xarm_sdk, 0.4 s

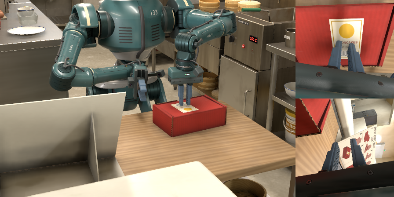R 463 -115 108, 97 -24 -10, 11 1 99, 24. L 532 12 88, -1 0 -100, -16 -99 0, 14. Base. Camera 1891 -652 680, -87 34 -36, 36 93 0
right.set_servo_cartesian([462.7, -114.8, 108.1, 95.8, 1.9, 76.3])
right.set_gripper_position(185)
left.set_servo_cartesian([531.9, 11.9, 87.6, -179.8, 0.4, -9.3])
left.set_gripper_position(108)
base.move(0.0, 0.0, 0.0)

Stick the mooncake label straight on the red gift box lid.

right.set_servo_cartesian([462.6, -114.5, 108.1, 95.8, 1.9, 76.3])
left.set_servo_cartesian([503.1, 9.2, 74.6, -179.8, 0.5, -9.4])
base.move(0.0, -0.1, 0.0)
